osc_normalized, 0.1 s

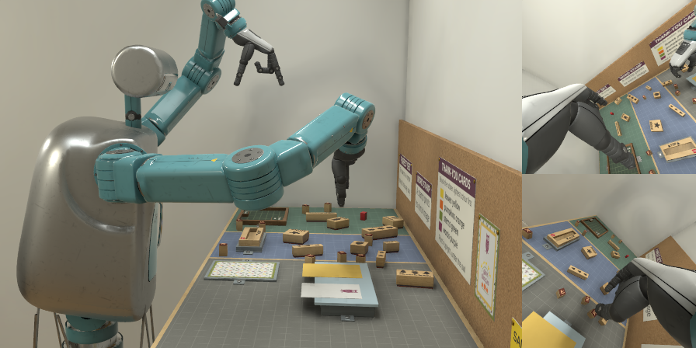R 574 -191 1017, 0 0 -100, 25 97 0, 15, tips 15 25 124, 15 68 125, 6 43 74. L 440 98 1275, 0 0 -100, -100 0 0, 72, tips 15 12 123, 16 -106 124, 6 -43 74. Base. Camera 183 -1416 1276, 17 97 -16, 99 -17 0

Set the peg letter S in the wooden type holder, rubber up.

[0.043, 0.053, -0.100, 0.003, 0.010, 0.115, 0.65, 0.000, 0.000, 0.000, 0.000, 0.000, 0.000, 0.000, 0.000, 0.000, 0.000, 0.000, 0.000, 0.000, 0.000, 0.000, -0.49, 0.000, 0.000, 0.000, 0.000, 0.000, 0.000, 0.000, 0.000, 0.000, 0.000, 0.000, 0.000]
